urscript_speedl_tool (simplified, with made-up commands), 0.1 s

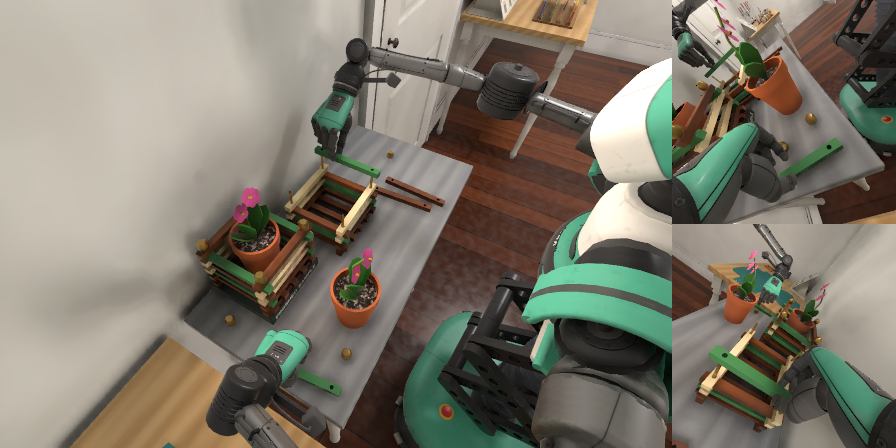R -1 550 641, -3 99 -13, -52 -13 -84, 3, tips 16 33 124, 16 59 125, 6 45 63, -10 43 56, -22 42 51. L -73 673 180, 0 100 -1, -39 -1 -92, 11, tips 15 -29 124, 15 -65 125, 6 -43 74, -10 -40 66, -21 -39 60. Base. Camera 1514, 0 79 61, 100 0 0

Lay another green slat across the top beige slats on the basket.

right: speedl(in_tool([-0.002, 0.002, 0.042, 0.00, 0.00, 0.00]), a=5)
right: rq_move(255)
right: set_thumb([0.000, 0.000, 0.000])
right: set_index([0.000, 0.000, 0.000])
right: set_middle([0.000, 0.000, 0.000])
right: set_ring([0.000, 0.000, 0.000])
right: set_little([0.000, 0.000, 0.000])
left: speedl(in_tool([0.000, 0.000, 0.000, 0.00, 0.00, 0.00]), a=5)
left: rq_move(226)
left: set_thumb([0.000, 0.000, 0.000])
left: set_index([0.000, 0.000, 0.000])
left: set_middle([0.000, 0.000, 0.000])
left: set_ring([0.000, 0.000, 0.000])
left: set_little([0.000, 0.000, 0.000])
set_base([0.000, 0.000, 0.00])
